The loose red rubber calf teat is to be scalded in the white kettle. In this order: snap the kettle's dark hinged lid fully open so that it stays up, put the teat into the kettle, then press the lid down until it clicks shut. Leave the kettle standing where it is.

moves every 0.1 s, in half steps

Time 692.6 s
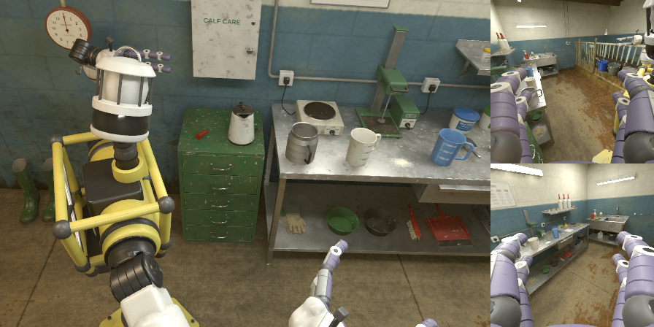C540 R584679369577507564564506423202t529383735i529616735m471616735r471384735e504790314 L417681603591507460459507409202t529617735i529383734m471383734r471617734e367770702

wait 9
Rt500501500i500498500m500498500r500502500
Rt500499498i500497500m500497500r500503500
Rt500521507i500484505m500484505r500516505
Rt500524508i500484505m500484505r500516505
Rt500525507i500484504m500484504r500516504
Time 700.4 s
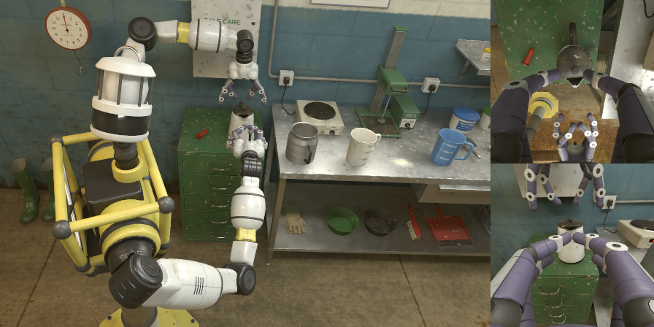C540 R520783657496514599600500504000t529487734i529513735m471562735r471438735e513827471 L515762704501600509600498504047t529536735i529464735m471383735r471617734e397669677

R492518547e480492535 L517540506497494503500e526540520
R494510537e486492527 L510528502498496499500e512528516
R499508522e491496516 L504518502
Re495500506 L502506501501500498500
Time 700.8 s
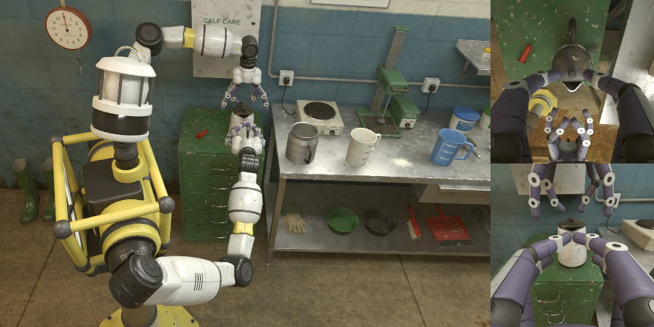C540 R518786666496514599600500504000t529487734i529513735m471562735r471438735e510825477 L517769705499600507600500508047t529536735i529464735m471383735r471617734e402675680

hold
hold
R502500501
hold
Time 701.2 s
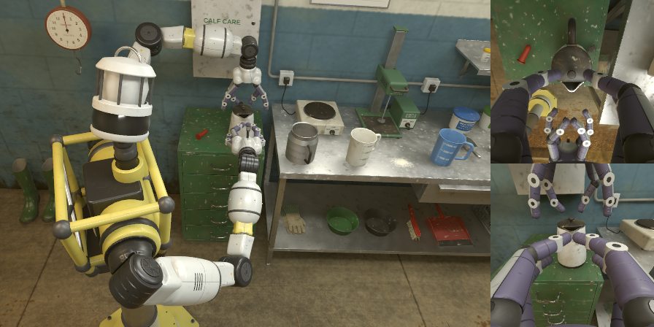C540 R519786665497514599600500503000t529487734i529513735m471562735r471438735e510826477 L517769705499600507600500508047t529536735i529464735m471383735r471617734e402675680

L501500498t500507492i500493489m500506500r500494500
L500508496t500502485i500500476m500512500r500488500
L501518492t500500477m500512500r500488500
L500522489t500493483i500506487m500511500r500489500
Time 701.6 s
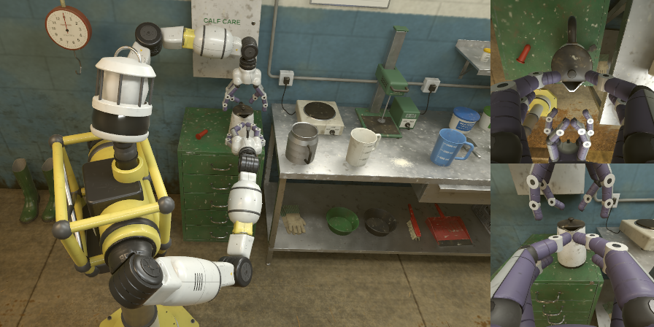C540 R519786665497514599600500503000t529487734i529513735m471562735r471438735e510826477 L517770705500600507600500508050t529539724i529464718m471392735r471608735e402676680

L502522490t500494491i500507497m500511500r500489500
L500520491t500495498i500505499m500511500r500489500
L499520493498498499500t500498500i500504500m500511500r500489500
L500512496m500511500r500489500
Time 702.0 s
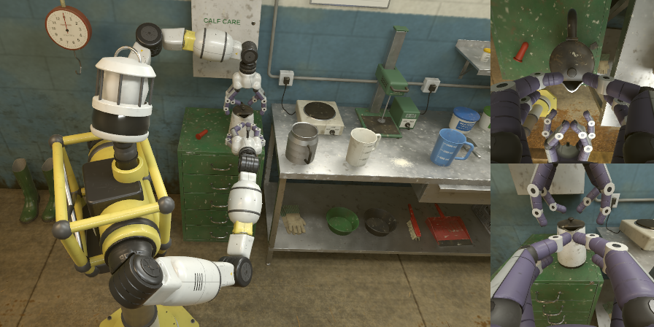C540 R519786665497514599600500503000t529487734i529513735m471562735r471438735e510826477 L517775702499600507600500509036t529532711i529470711m471407735r471593735e402676680

Lm500511500r500489500
Lt500502505i500501500m500511500r500489500
Lt500509513m500511500r500489500
Lt500511513m500511500r500488500
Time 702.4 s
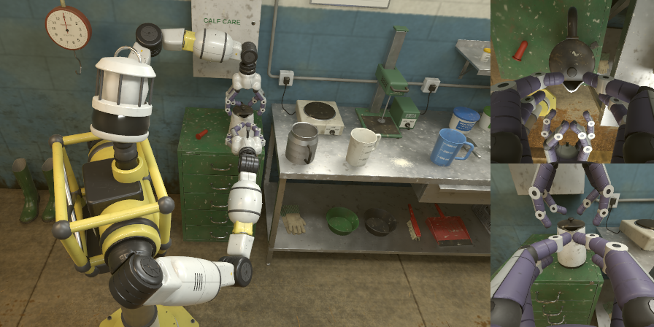C540 R519786665497514599600500503000t529487734i529513735m471562735r471438735e510826477 L517776702500600507600500509038t529535717i529471711m471420735r471580735e402676680

Lt500509508m500491500r500509500
Lm500489500r500511500
hold
Lm500492500r500508500
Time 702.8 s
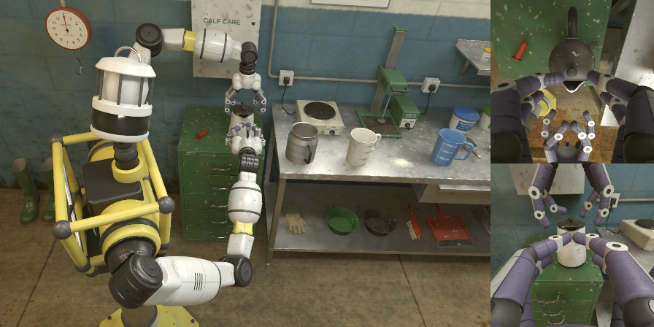C540 R519786665497514599600500503000t529487734i529513735m471562735r471438735e510826477 L517776702500600507600500509047t529544725i529471711m471415735r471585735e402676680

Lm500493500r500507500
Lm500494500r500506500
Lm500494500r500506500
Lm500495500r500505500
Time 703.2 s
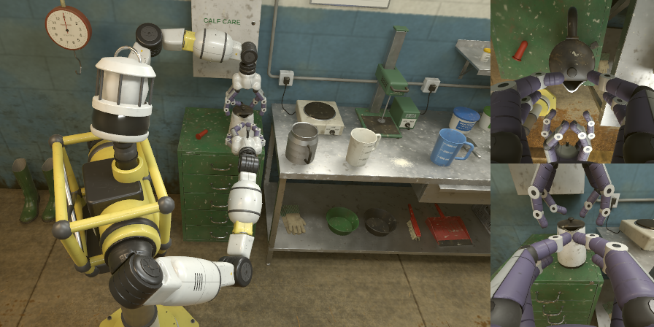C540 R519786665497514599600500503000t529487734i529513735m471562735r471438735e510826477 L517776702500600507600500509047t529544725i529471711m471407735r471593735e402676680

Lm500495500r500505500
Lm500495500r500505500
Lm500495500r500505500
Lm500495500r500505500
Lm500495500r500505500
R499500506 Lm500495500r500505500
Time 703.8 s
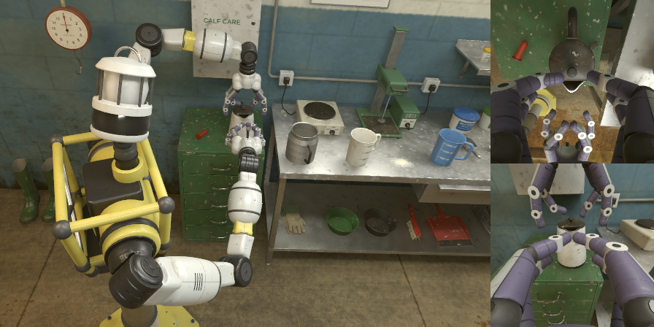C540 R519786665497514599600500503000t529487734i529513735m471562735r471438735e510826477 L517776702500600507600500509047t529544725i529471711m471398735r471602735e402676680

R500500520 Lm500495500r500505500
R498500530 Lm500495500r500505500
R499502532 Lm500495500r500505500
R499502532500498500500
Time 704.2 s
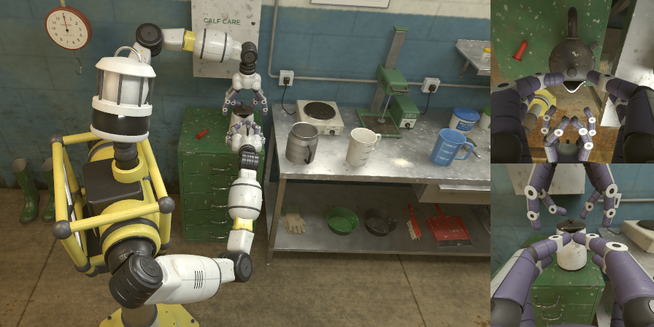C540 R519786671496514599600500504000t529487734i529513735m471562735r471438735e510823481 L517776702500600507600500509047t529544725i529471711m471390735r471609735e402676680

R499502532 Lr500502500
R499500532e510472517 Lm500499500
R496502529e516470514
R499500522e513476510 L500500500
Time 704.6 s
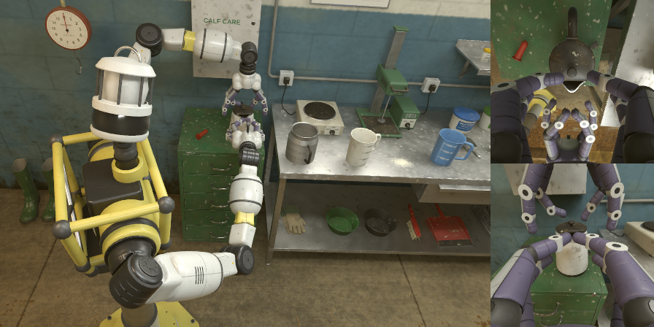C540 R519786678495514599600500505000t529487734i529513735m471562735r471438735e512817485 L517776702500600507600500509047t529544725i529471711m471388735r471611735e402676680

Re505490504
R499500502
hold
hold
L500506500t500495495m500510500r500490500
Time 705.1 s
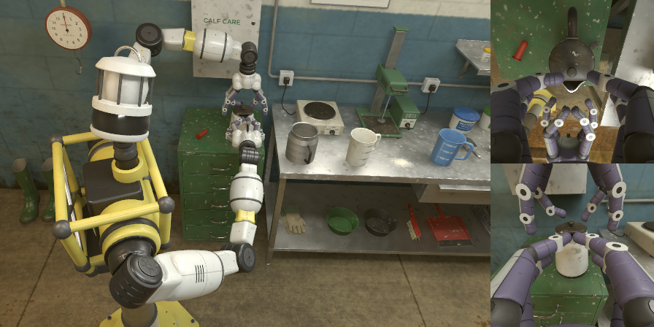C540 R519786679496514599600500504000t529487734i529513735m471562735r471438735e512815485 L517776702500600507600500509047t529544725i529471711m471388735r471611735e402676680

L500512500t500488486m500511500r500489500
L500516500m500511500r500490500
L500520500m500510499r500490499
L500520500m500510500r500490500
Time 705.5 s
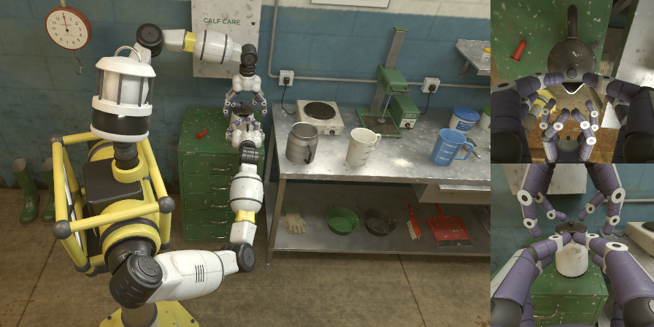C540 R518786679496514599600500504000t529487734i529513735m471562735r471438735e512815485 L518778702500600507600500509035t529532712i529471711m471400735r471600735e402677681

L500520500m500511500r500490500
L500520500t500505509m500511500r500489500
L500518500t500512514m500511500r500489500
L500516500m500511500r500489500
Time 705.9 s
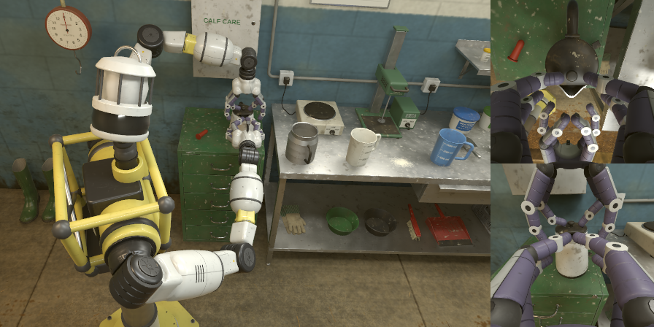C540 R518786679496514599600500504000t529487734i529513735m471562735r471438735e512815485 L518783702500600507600499509037t529534717i529471711m471415735r471585735e403678681

L498514499m500511500r500489500
L499520502m500511500r500489500
Lt500508505m500511500r500489500
L499520502m500512500r500488500
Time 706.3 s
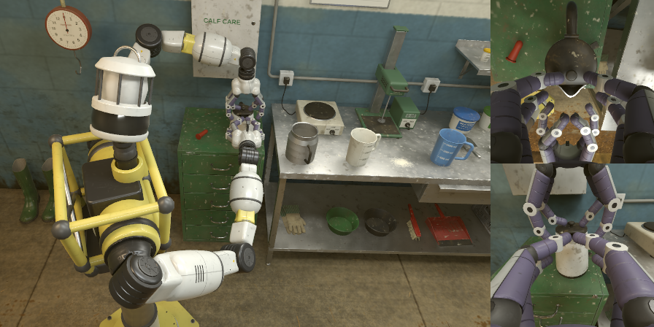C540 R518786679496514599600500504000t529487734i529513735m471562735r471438735e512815485 L518782702502600508600497509038t529535720i529471711m471428735r471572735e401678681

L497520501m500512500r500488500
Lm500512500r500488500
Lm500512500r500488500
Lm500512500r500488500
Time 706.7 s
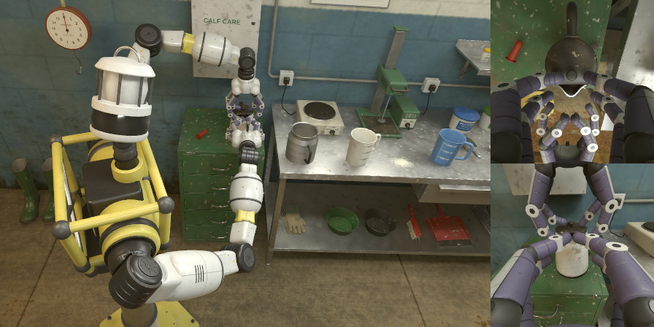C540 R518786679496514599600500504000t529487734i529513735m471562735r471438735e512815485 L518782702502600509600497509038t529535721i529471711m471442735r471558735e401678682

Lm500512493r500488493
Lm500512485r500488485
Lm500513477r500487477
Lm500511482r500489482
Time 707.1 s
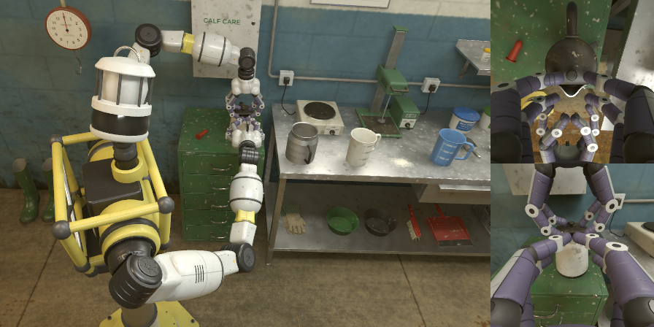C540 R518786679496514599600500504000t529487734i529513735m471562735r471438735e512815485 L518782702502600509600497509038t529535721i529471711m471460720r471540720e401678682

Lm500511490r500489490
Lt500506502i500503499m500500502r500500502
Lt500496495i500510495m500508496r500492496
Lt500487488i500519491m500516491r500484491
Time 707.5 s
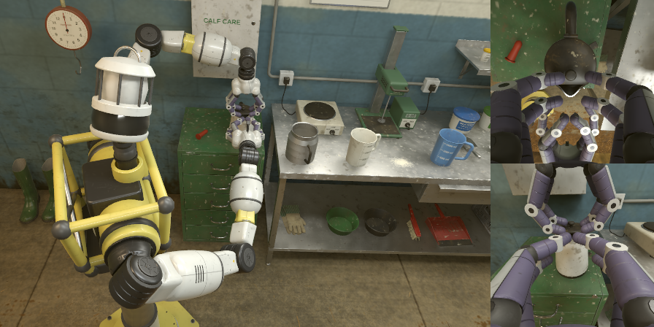C540 R519786679496514599600500504000t529487734i529513735m471562735r471438735e512815485 L518782702502600508600497509039t529539721i529474710m471467713r471533713e401678682

L496518500t500480484i500527487m500525485r500475485
Lt500488491i500523491m500516492r500484492
Rt500487505i500512504m500507502r500493502 Lt500490492i500520494m500512497r500488497
Rt500459509i500544509m500524503r500476503 Li500519495m500505501r500495501
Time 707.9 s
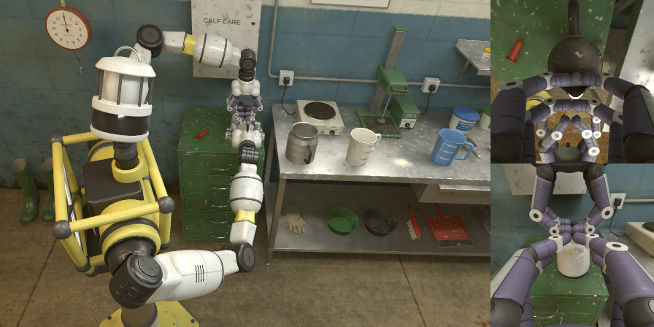C540 R518786679496514599600500504001t529487735i529513735m471562735r471438735e512815486 L517784702500600507600499509016t529528710i529487704m471488700r471512700e402678682

Rt500432509i500579506m500542502r500458502 Lt500488493i500518495
Rt500420499i500588496m500543499r500457499 L504504502m500504499r500496499
Rt500442493i500565490m500532496r500468496 Li500517493
Rt500462490i500533491m500516497r500484497
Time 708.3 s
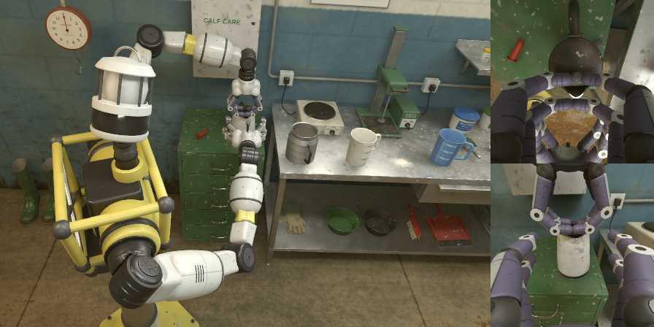C540 R518786679496514599600500504180t529399741i529605739m471610736r471390736e512815485 L517784702500600507600499510015t529529711i529488706m471489703r471511703e402678681

Rt500482494
Lm500503498r500497498
Lr500496498
Re508494497 Lt500490494i500514495m500501500r500499500
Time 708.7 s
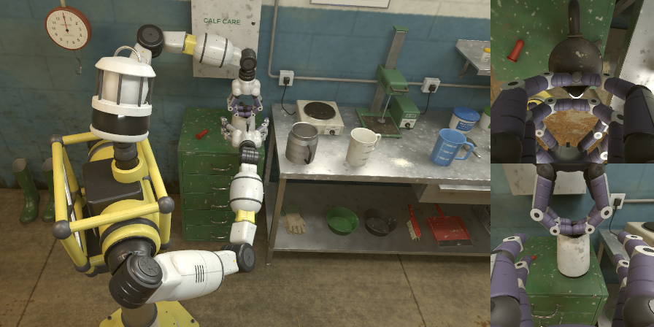C540 R518786679496514599600500504202t529381735i529616735m471617735r471383735e512815485 L517784702500600507600500510015t529529711i529488706m471489703r471511703e403678681

Rt500502500e528480491 Lt500494496i500510497m500496502r500504502
Re543466486 Lt500497498i500506500m500493504r500507504
Re549458484 Lt500498498i500503501m500491504r500509504
Re549454484 Lt500498499i500502502m500492504r500508504
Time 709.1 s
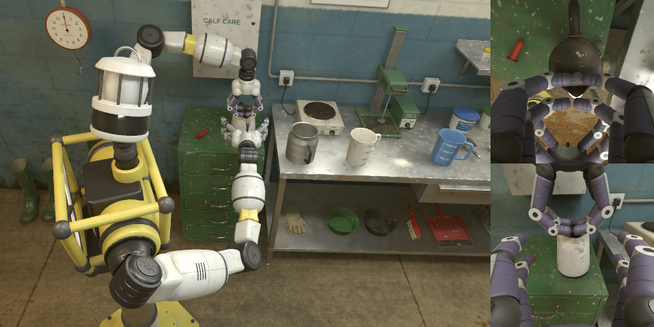C540 R518786679496514599600500504202t529383735i529616735m471617735r471383735e519810483 L517784702500600508600499510017t529530711i529488706m471483706r471517706e402678681

Re548452486 Lt500498499
Re545450487 Lt500496498i500503500m500499501r500501501
Re544446489 Lt500494497i500506499m500503499r500497499
R500502504t500510500i500490500m500490500r500510500e533454495 L502504501
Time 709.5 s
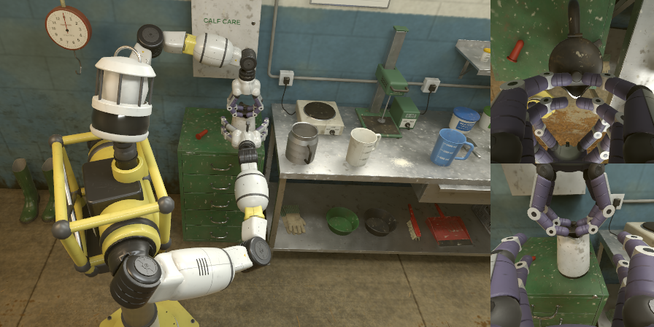C540 R518786679496513599600500504202t529383735i529616735m471617735r471383735e527801481 L517784702500600508600499509017t529530711i529487707m471479708r471521708e403678681

R497514512501500498500t500512500i500488500m500488500r500512500e506484505 L502496501
R495524522504502500500t500511500i500488500m500489500r500511500e483510514 L501490503t500496498
R492528527506504501500t500507499i500489499m500490499r500510499e467526520 L501486503m500499500r500501500
R493530530504504500500t500506500i500489500m500489500r500511500e462530522 L502486501t500499500i500504498m500497501r500503501
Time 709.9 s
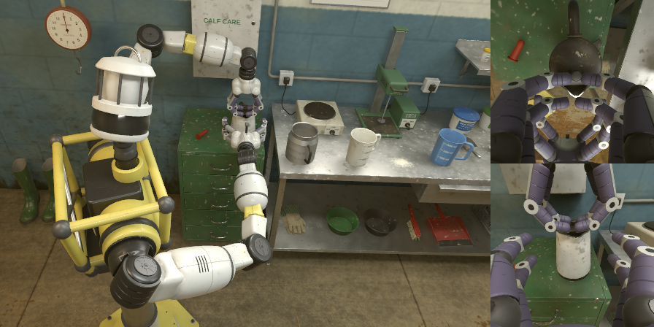C540 R518790683497511599600500503179t529397735i529602735m471603735r471397735e525801483 L517782702500600507600500509016t529529710i529487709m471482707r471518707e402678681

R493528530504504500500t500505500i500489500m500489500r500511500 Lt500501500i500503499m500495502r500505502
R494526532504504500500t500507500i500488500m500488500r500511500 Li500501499m500495502r500505502
R495524535504504500500t500508500i500488500m500489500r500511500 Li500501500
R494520537504504500500t500508500i500490500m500489500r500511500 L500498500
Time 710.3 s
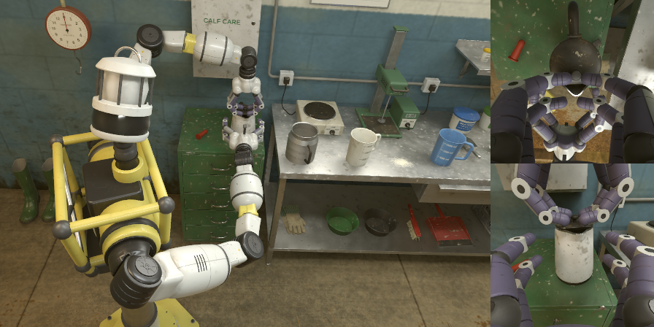C540 R517795690499508600600500501155t529406735i529587735m471588735r471412735e518804489 L517781702500600507600500509017t529529710i529487710m471477709r471523709e402678681

R496514538t500508500i500495500m500495500r500504500 L500504500t500498499i500504498m500502499r500498499
R498510539502504501500t500509500i500497500m500496500r500504500 L500508500t500496498i500506497m500505498r500495498
R499504526t500509500 Lt500499501i500483501m500495502r500505502
R500504511t500503500i500489500m500489500r500512500 Li500480501r500507502
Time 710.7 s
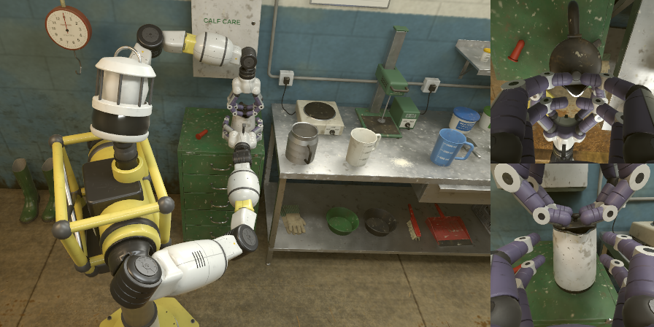C540 R516797697500506600600500500139t529416735i529581734m471582735r471418735e513802496 L517782702500600507600499509016t529528709i529487708m471479708r471521708e402678681

Rt500501500i500499500m500499500r500501500 L500504500t500501502i500477502m500493502
Rt500505500i500491500m500490500r500510500 Li500493501
R500500500t500502500i500505500m500505500r500495500 Li500501500m500499500r500501500
Rm500504500
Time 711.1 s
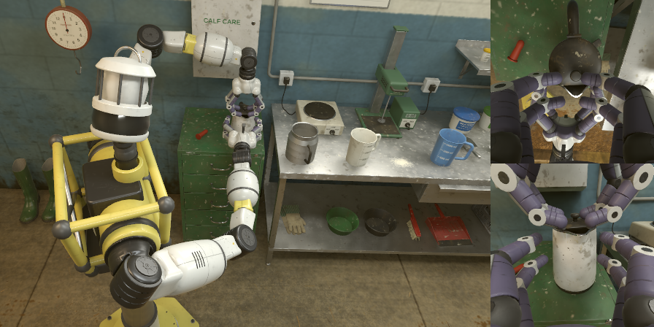C540 R516797697501506600600500499129t529421735i529575735m471575735r471425735e512803496 L517783702500600507600500509035t529529711i529468711m471472710r471529710e402678681

L500500500i500503500
R499500502t500495500i500507500m500507500r500493500 Lt500499499
R501500507t500495500i500506500 L504502502500498500500
R501500512 L506502501500494500500
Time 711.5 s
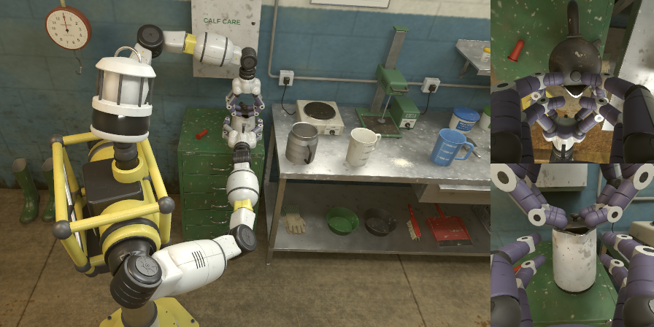C540 R516797697501506600600500499139t529417735i529582735m471583735r471417735e512803496 L518783702500600507600500509033t529529711i529471710m471472710r471529710e403678681

R503500517 L508502501500492500500
R504500520 L508502501500494500500
R503502519 L505504502500496500500
R503502519 L504508502500496500500
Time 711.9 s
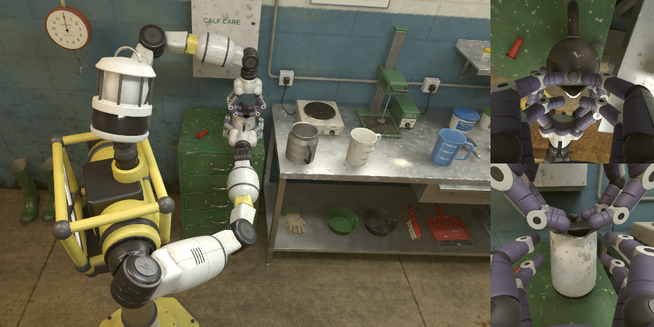C540 R517797701501506600600500499145t529415735i529585735m471585735r471415735e512798500 L519783702499600507599500514032t529529711i529471710m471472710r471529710e405678680

R503500517 L502508501
R503502512 L500506500
R503500508 L500504500
hold
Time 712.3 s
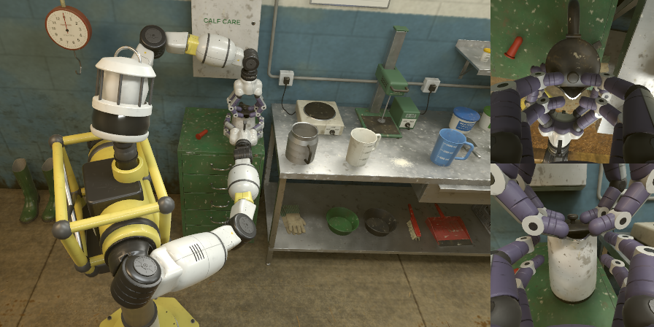C540 R518797704501506600600500499145t529415735i529585735m471585735r471415735e511794502 L519784703499600507599500515032t529529710i529471710m471472710r471529710e406678680

R500500500
hold
hold
Rt500503500i500499500 Lt500499500i500501500m500501500r500499500
Rt500509500i500495500m500496500r500504500 L501502498t500495500i500505500m500505500r500495500
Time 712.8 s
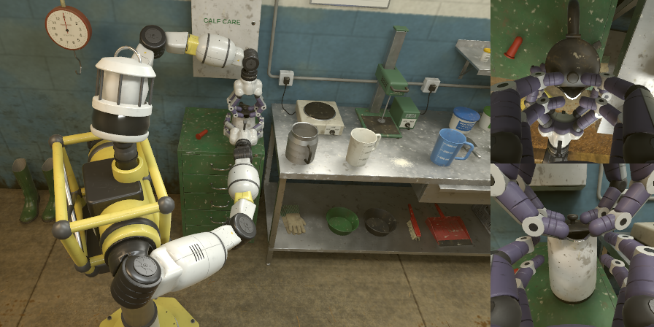C540 R518797704501506600600500499144t529415735i529585735m471585735r471415735e511794502 L519784703499600507599500515032t529528710i529471710m471472710r471529710e406678680

Rt500508500 L503504499
Rt500503500i500495500 Lt500496500i500505500m500505500r500495500
Ri500495500m500496500r500504500 Lt500497500i500504500m500505500r500495500
Rt500499500i500495500m500496500r500504500 Li500504500m500505500r500495500
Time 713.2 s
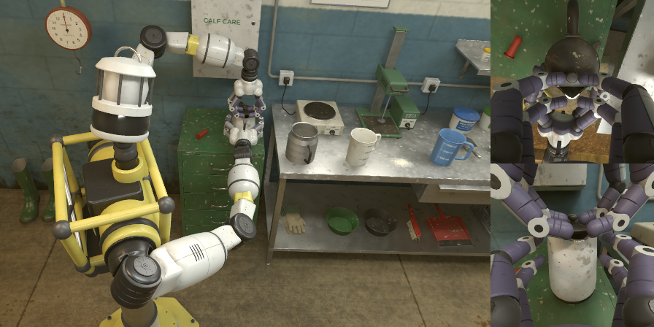C540 R518797704501506600600500499132t529422735i529580735m471581735r471419735e511794502 L520785702499600507599500515021t529523710i529476710m471478710r471523710e406678680

Rt500496500i500495500m500496500r500504500 Lt500497500i500499500m500505500r500495500
Rt500496500i500495500m500496500r500504500 Lt500502500m500505500r500495500
Ri500495500m500496500r500504500 Li500498500m500505500r500495500
Ri500495500m500496500r500504500 Lm500505500r500495500
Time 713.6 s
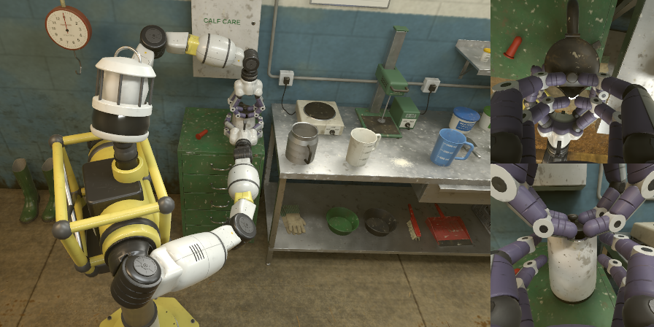C540 R518797704501506600600500499130t529418735i529574735m471576735r471424735e511794502 L520785702499600507599500515022t529523710i529476710m471484710r471517710e406678680

Ri500495500m500496500r500504500 Li500499501m500505500r500495500
Ri500495500m500495500r500504500 L500502500m500505500r500495500
Ri500495500m500495500r500505500 Lm500505500r500495500
Ri500495500m500495500r500505500 Lt500496500i500504499m500504498r500496498
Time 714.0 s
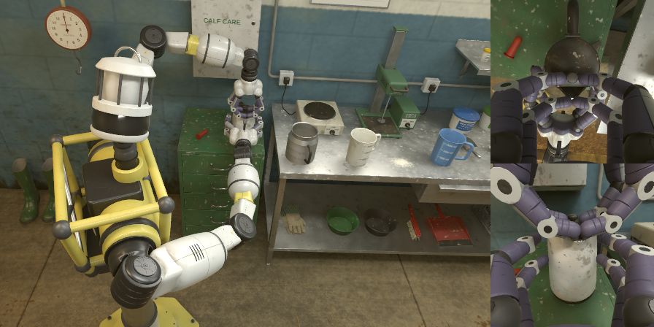C540 R518797704501506600600500499126t529417735i529569735m471572735r471427735e511794502 L520785702499600507599500515023t529524710i529476710m471488711r471512711e406678680

Ri500495500m500501500r500499500 Lt500489496i500514494m500513492r500487492
Ri500495500m500501500r500499500 Lt500483492i500523488m500521485r500479485
Rt500508500m500496500r500504500 Lt500484492i500524487m500523485r500477485
Rt500517500i500484499m500482499r500518499 Lt500486493i500522489m500521487r500479487
